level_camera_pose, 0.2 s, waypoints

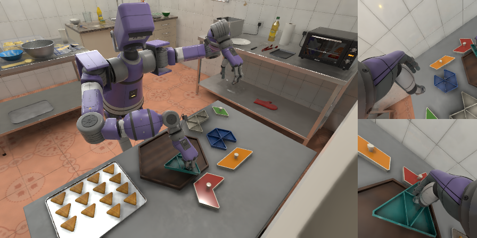R 54 659 522, 0 100 0, 66 0 -75, 0, tips 15 39 124, 25 50 125, 5 52 125, -10 42 56. L 244 402 823, 0 100 0, -66 0 75, 50, tips 15 -14 124, 24 -79 125, 6 -79 125, -10 -40 66. Base. Camera 1602, 1 62 79, 100 -2 0
R513665381500600500566500425000t500500500i500500500m500500500r500500500 L561601456500600500434500575050t500500500i500500500m500500500r500500500 B500500500

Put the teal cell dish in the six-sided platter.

R519665392500600500566500425000t503520491i496489496m500491496r500500501 Li500501500m500499500
